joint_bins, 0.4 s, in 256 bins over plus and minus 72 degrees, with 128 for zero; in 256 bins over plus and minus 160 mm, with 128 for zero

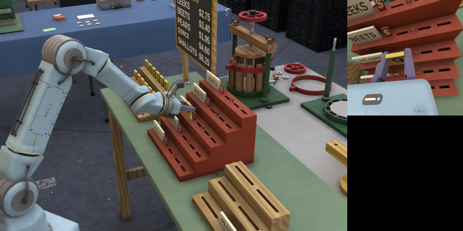R joints 14 29 -7 110 -153 36 -30, 641 -272 188, 71 -60 -36, -65 -76 0, 33. Torso joints 433. Base. Camera -555 -861 893, 77 42 -48, 47 -88 -3

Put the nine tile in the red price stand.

158 132 148 125 110 129 130 0 127 128 128 128
